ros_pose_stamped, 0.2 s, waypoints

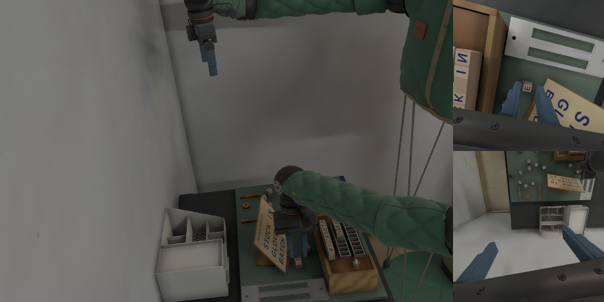R 745 -130 528, 0 0 -100, 0 100 0, 110. L 630 195 76, 3 16 -99, 98 -20 0, 25. Camera 904 1076 961, -12 -85 -51, -97 21 -13
right_pose: {position: {x: 0.7455, y: -0.1297, z: 0.5282}, orientation: {x: 0.000, y: -1.000, z: 0.001, w: 0.001}}
right_gripper: {position: 0.1100}
left_pose: {position: {x: 0.6300, y: 0.1952, z: 0.0761}, orientation: {x: -0.771, y: -0.631, z: -0.064, w: 0.054}}
left_gripper: {position: 0.0251}

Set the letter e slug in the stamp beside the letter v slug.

right_pose: {position: {x: 0.7460, y: -0.1307, z: 0.5276}, orientation: {x: 0.000, y: -1.000, z: 0.001, w: 0.001}}
left_pose: {position: {x: 0.6296, y: 0.1956, z: 0.0677}, orientation: {x: -0.767, y: -0.633, z: -0.081, w: 0.068}}
